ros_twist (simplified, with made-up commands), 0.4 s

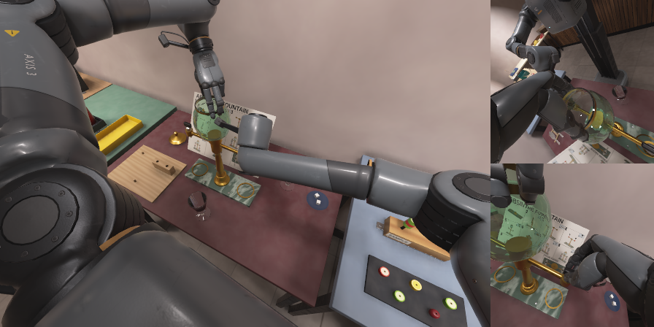R 504 283 305, -3 31 -95, 100 9 -1, 6, tips 17 33 123, 24 56 124, 6 57 125, -14 43 56. L 497 405 431, 1 -1 -100, 53 85 0, 85, tips 16 6 124, 28 -97 126, 6 -93 124, -13 -42 57. Camera 115 41 781, 53 33 -78, 53 -85 0

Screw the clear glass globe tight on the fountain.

right_twist: {linear: {x: 0.000, y: 0.000, z: 0.000}, angular: {x: 0.00, y: 0.00, z: 0.00}}
right_gripper: {position: 0.000}
right_thumb: {thumb_x: 0.000, thumb_y: 0.000, thumb_z: 0.000}
right_index: {index_x: 0.000, index_y: 0.000, index_z: 0.000}
right_middle: {middle_x: 0.000, middle_y: 0.000, middle_z: 0.000}
right_ring: {ring_x: 0.000, ring_y: 0.000, ring_z: 0.000}
left_twist: {linear: {x: -0.004, y: -0.001, z: 0.002}, angular: {x: 0.01, y: 0.00, z: -1.89}}
left_gripper: {position: 0.069}
left_thumb: {thumb_x: 0.000, thumb_y: 0.000, thumb_z: 0.000}
left_index: {index_x: 0.000, index_y: 0.000, index_z: 0.000}
left_middle: {middle_x: 0.000, middle_y: 0.000, middle_z: 0.000}
left_ring: {ring_x: 0.000, ring_y: 0.000, ring_z: 0.000}
